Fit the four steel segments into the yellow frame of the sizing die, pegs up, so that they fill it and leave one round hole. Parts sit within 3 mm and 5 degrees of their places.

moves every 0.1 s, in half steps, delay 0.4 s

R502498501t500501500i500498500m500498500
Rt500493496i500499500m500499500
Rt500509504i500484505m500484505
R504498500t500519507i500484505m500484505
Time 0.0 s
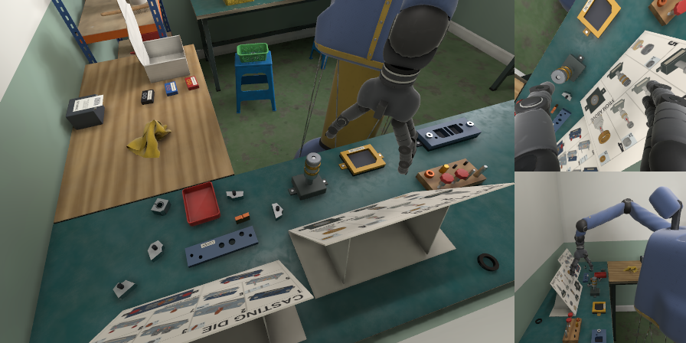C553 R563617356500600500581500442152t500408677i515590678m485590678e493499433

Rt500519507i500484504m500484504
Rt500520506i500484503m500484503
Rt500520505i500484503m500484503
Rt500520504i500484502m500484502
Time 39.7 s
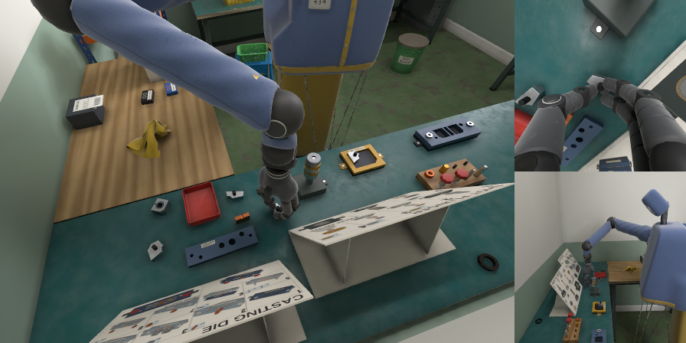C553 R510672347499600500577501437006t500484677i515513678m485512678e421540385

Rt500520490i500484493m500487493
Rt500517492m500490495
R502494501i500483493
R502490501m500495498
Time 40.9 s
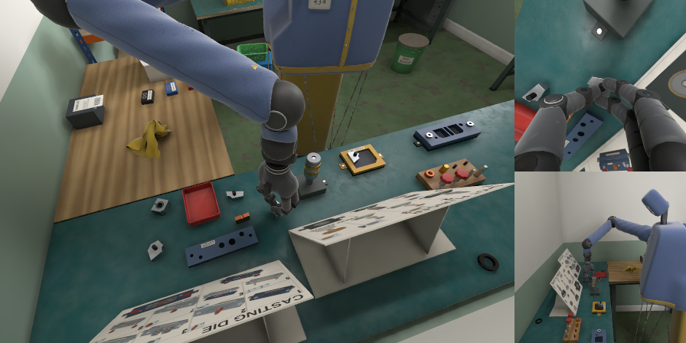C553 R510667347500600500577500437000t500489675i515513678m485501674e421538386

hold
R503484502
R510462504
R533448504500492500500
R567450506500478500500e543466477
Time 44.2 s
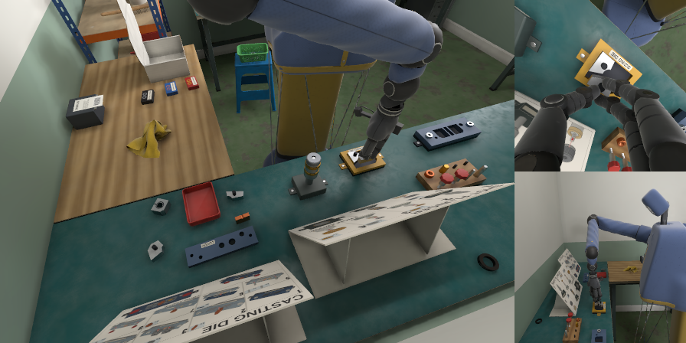C553 R587663390502600506565494576000t500489675i515512678m485500674e492529360

hold
hold
hold
hold
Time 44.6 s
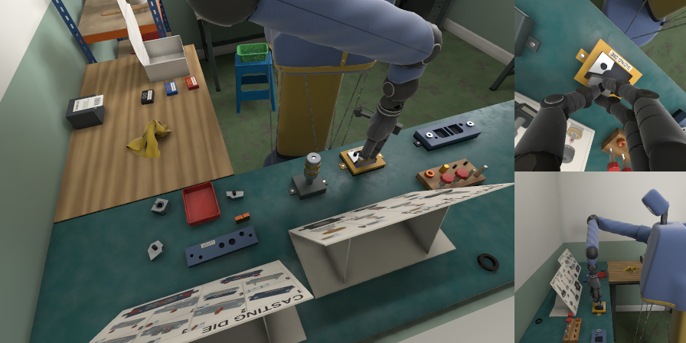C553 R587663390502600506565494576000t500489675i515512678m485500674e492529360

R502498501
Ri500479490
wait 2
R501500503497500501500
R501502503
R502508504497500501500
R503514502
R502518501
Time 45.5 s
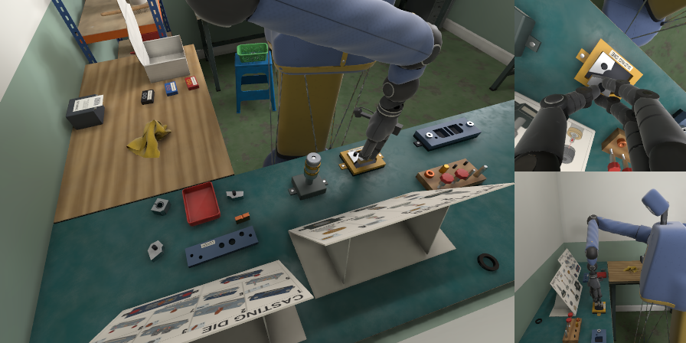C553 R587663390503600505565494576000t500489675i515512678m485500674e492529360

R502514501
R498508499
R494504499497500501500
R492502497496498502500
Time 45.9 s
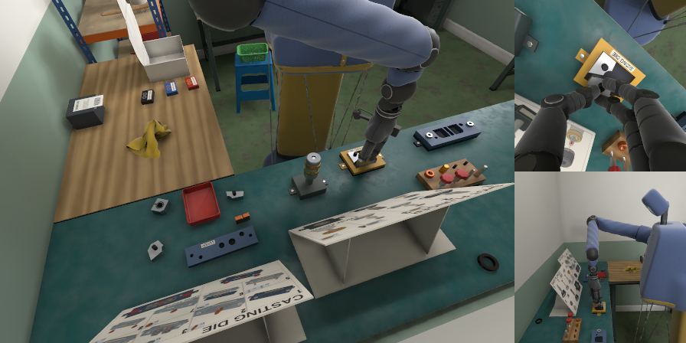C553 R587666390502600504565496576000t500489675i515512678m485500674e493531360

R494500499496498502500
R497502501496496502500
R499502502495496504500
hold
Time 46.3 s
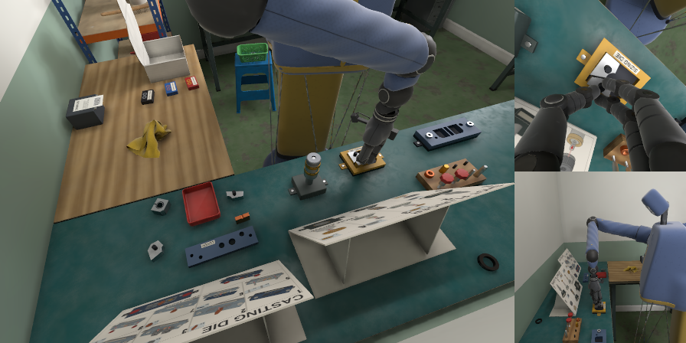C553 R586669389502600503565496576000t500489675i515512678m485500674e493533359

R502498501
hold
hold
Rt500507497i500489495m500497498
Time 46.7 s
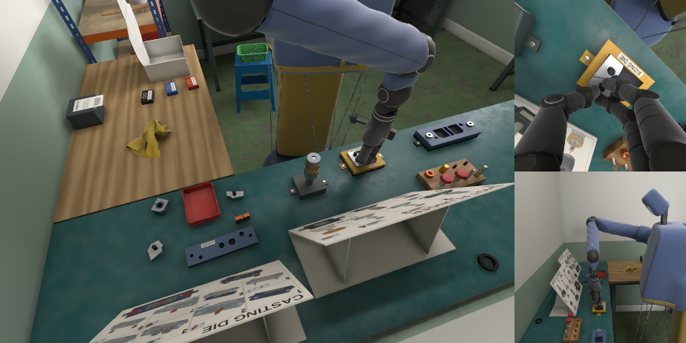C553 R585669389500600500563500578000t500489675i515512678m485500674e495532359

Rt500499500i500499500m500499500
Rt500499500i500501500m500502500
Rt500498500i500503500m500503500
Rt500497500i500504500m500504500
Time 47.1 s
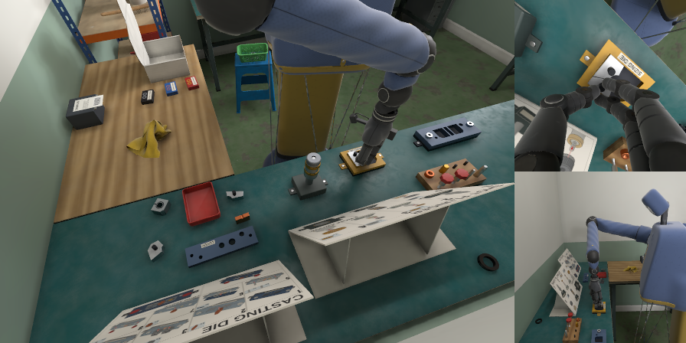C553 R585669389500600500563500578000t500489675i515512678m485500674e496532359

Rt500495500i500505500m500511502
Rt500494501m500512503
Rt500497501i500502500m500511503
Rm500507502
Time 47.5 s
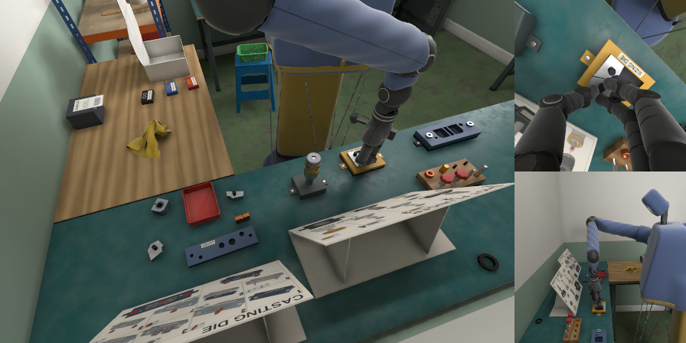C553 R585669389500600500563500578000t500486676i515515678m485502674e496532359

Rm500504501
Ri500499500m500503501
hold
hold
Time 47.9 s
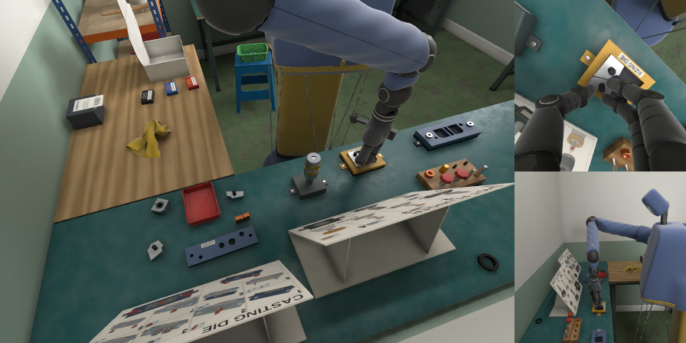C553 R585669389500600500563500578012t500481677i515519678m485513677e496532359

R501476503e494480506
R501448503e488458511
R497418501500504500500e477438518
R492400497500510500500
R478394491500514500500
R462400486502514501500
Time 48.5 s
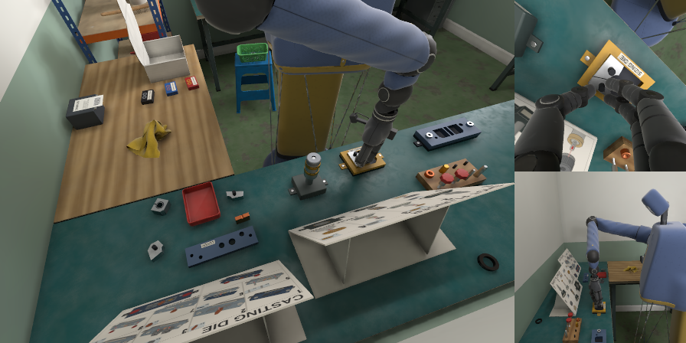C553 R585669389500600500563500578014t500481677i515518678m485517678e496531360

R440414475501514503500e414444536
R424430467501516503500e400452539
R411450461502518501500e390472540
R405468459502520501500e387490538
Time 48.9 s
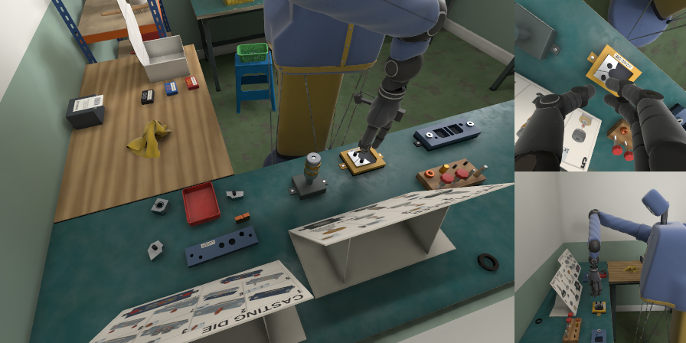C553 R582649388500600499567500574014t500481677i515518678m485517678e488516364

R399484458499520502500e388504539
R399494458499520502500e395510540
R402496457499522502500e401512542
R402496457499524502500e404514544
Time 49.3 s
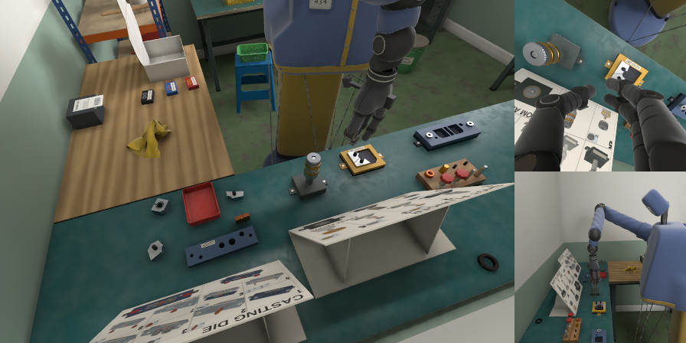C553 R567634381500600500575500566014t500481677i515518678m485517678e468506372

R399496458499524502500e406516548
R399498458499522502500e410516550
R401498459499522502500e417518550
R400498456501524503500e423518548
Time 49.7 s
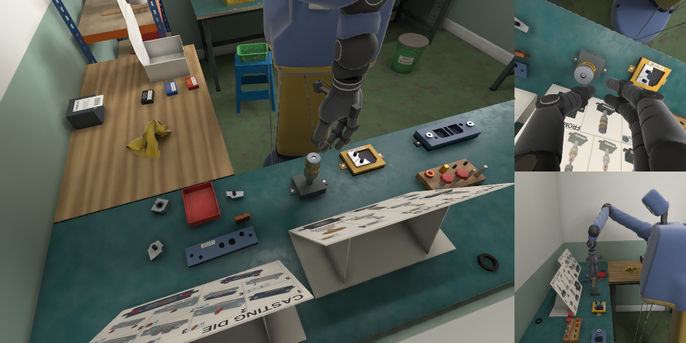C553 R545632371500600500584500554014t500481677i515518678m485517678e445507381

R400496456499526502500e429518550
R400496456499524502500e433518550
R399496458499524502500e436520550
R399496458499524502500e441520548
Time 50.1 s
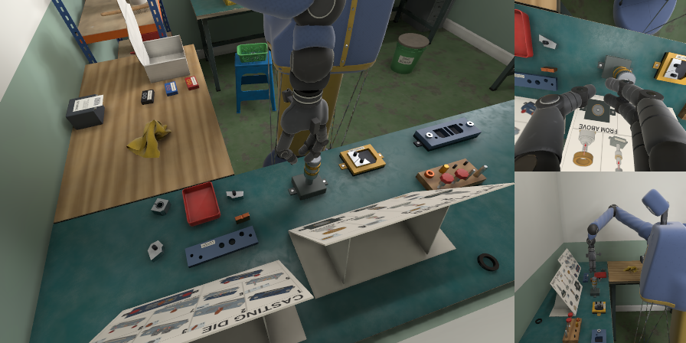C553 R523632362500600500592500539014t500481677i515518678m485517678e426510392

R401496459499524502500e448520545
R399496458499526502500e456520541
R402496457499524502500e461520537
R400496456499524502500e464518534
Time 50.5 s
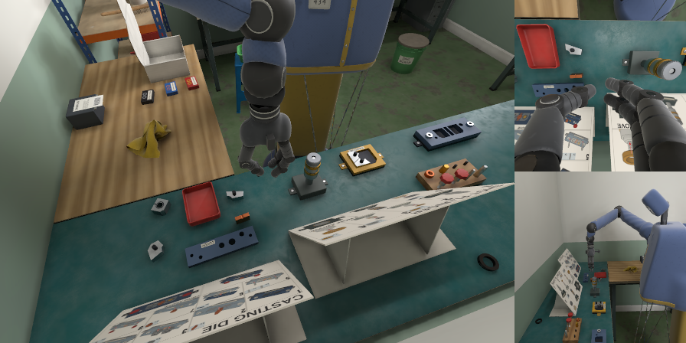C553 R501632352500600501598499521014t500481677i515518678m485517678e411514402

R399498458498524503500e469518530
R401496459498522503500e474516526
R402496457499522502500e479514522
R402496457499522502500
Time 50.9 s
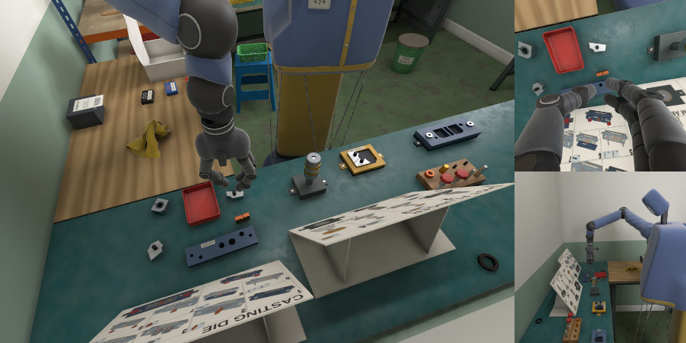C553 R479632343501600501600499503014t500481677i515518678m485517678e401518412

R400502456499520502500
R402510457499518502500
R405526459498518503500e493522500
R413542462498518503500e497524493
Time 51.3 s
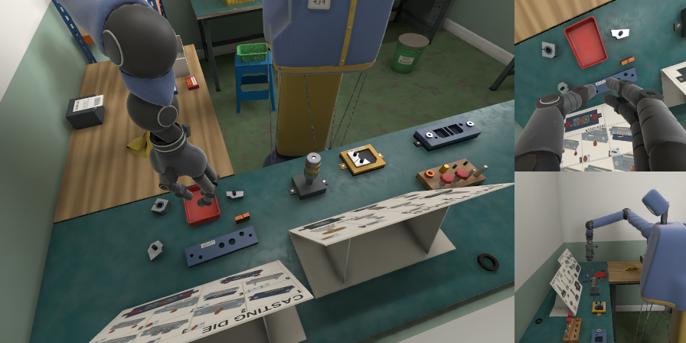C553 R457632334501600501599499486014t500481677i515518678m485517678e395520418

R428564469498516503500e497538486
R442582476499514502500e497548482
R465596485499514502500e500548481
R482600491497512501500e503548480
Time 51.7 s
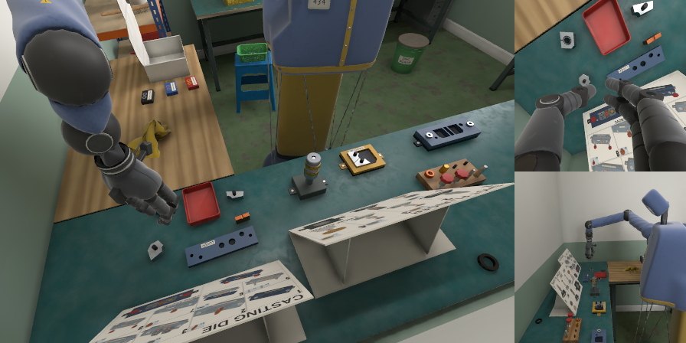C553 R436635324501600501596499472014t500481677i515518678m485517678e392524420

R497586498496506502500
R503564502496502502500
R506532501
hold
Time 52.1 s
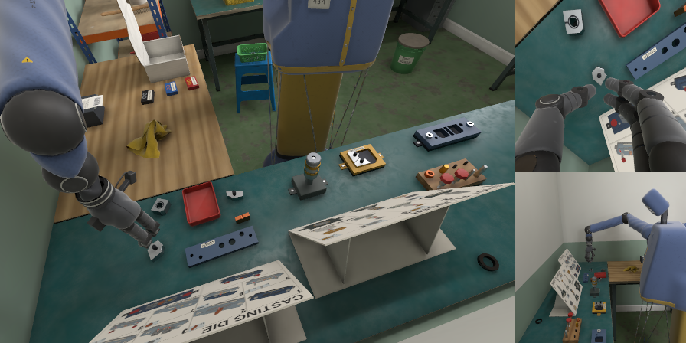C553 R422652319500600501592500462014t500481677i515518678m485517678e392532417

hold
hold
hold
hold
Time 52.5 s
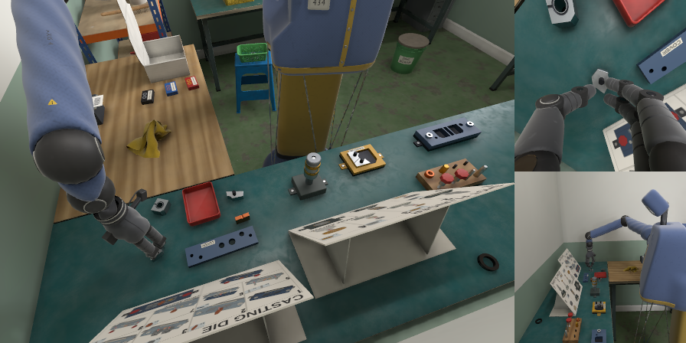C553 R421666318500600500591501459014t500481677i515518678m485517678e392539415

hold
R503496502
hold
R503494502
hold
R503496502
hold
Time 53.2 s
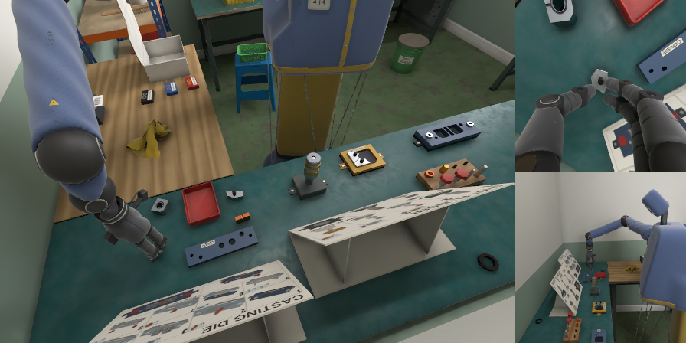C553 R422666318499600500591500459014t500481677i515518678m485517678e392539415

R502504504
R502514504501502498500
R502522504
R503520502
R503514502
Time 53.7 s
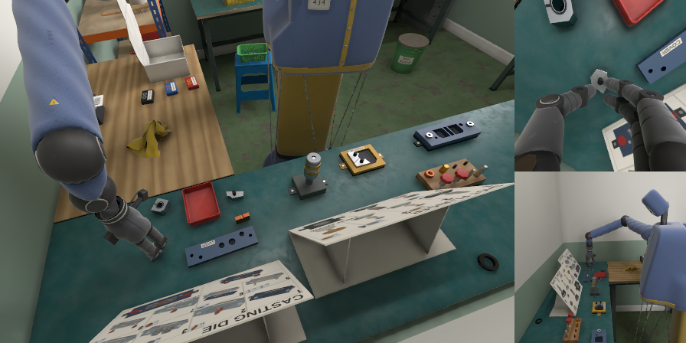C553 R422666318499600500591500459014t500481677i515518678m485517678e392539415

R502506504
R501502503
hold
hold
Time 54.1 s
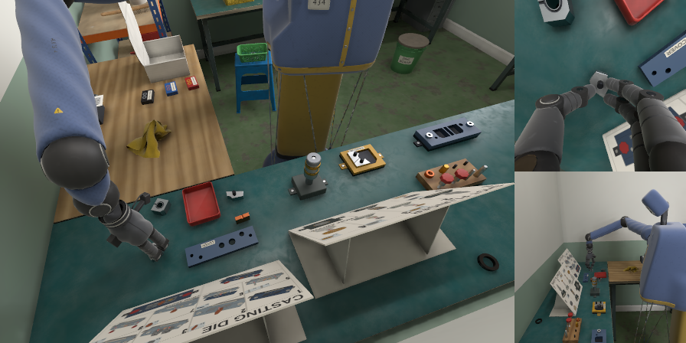C553 R422670318500600500591500458014t500481677i515518678m485517678e392541414

hold
Rt500506500i500494500m500495500
hold
Rt500506500i500494500m500494500
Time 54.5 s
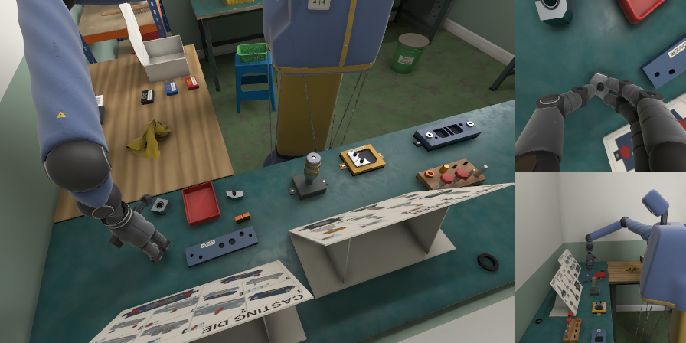C553 R422672318500600500591500458014t500481677i515518678m485517678e392542414

Rt500500499i500494500m500494500
Rt500500499i500499499m500494499
Rt500506498i500496498m500497499
Rt500514495i500491496m500494497
Rt500514495i500490496m500494497
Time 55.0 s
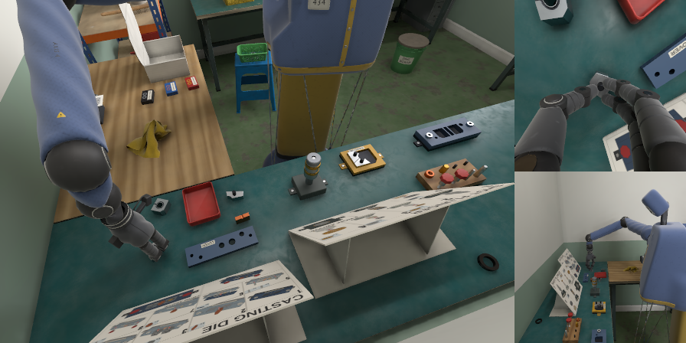C553 R422672318500600500591500458005t500485677i515513679m485512678e392542414

R503492502
R503486502i500488496
R502478501t500509496i500487495
R502470501
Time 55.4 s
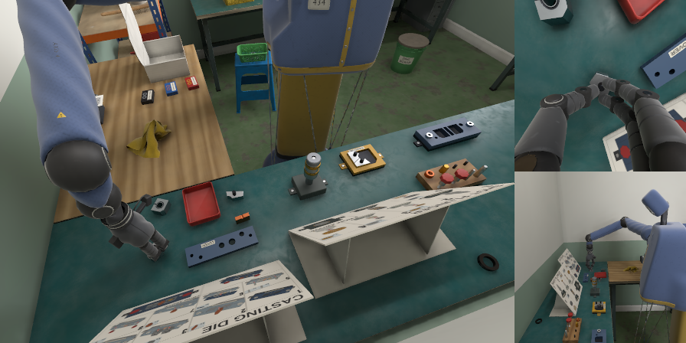C553 R422672318500600500591500458000t500488676i515513679m485506677e392542414

R503468502t500510496i500486494m500498499e503486499
R503472502t500512494i500484493m500497498
R503478502t500514494i500483493m500495498
Rt500516492i500481492m500494497
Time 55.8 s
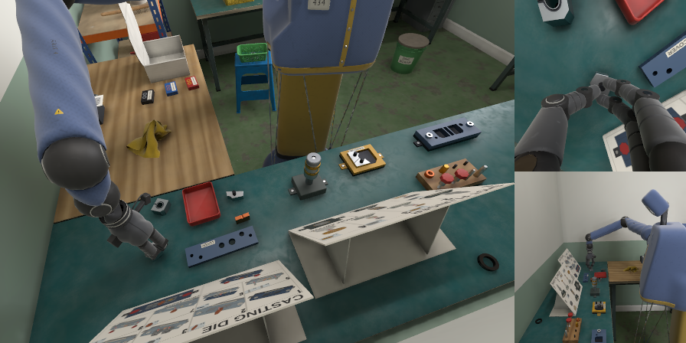C553 R422670318500600500591500458000t500489676i515514679m485504675e392541414

Rt500517492i500480491m500493497
hold
Rt500517492i500479491
R501482503m500494497
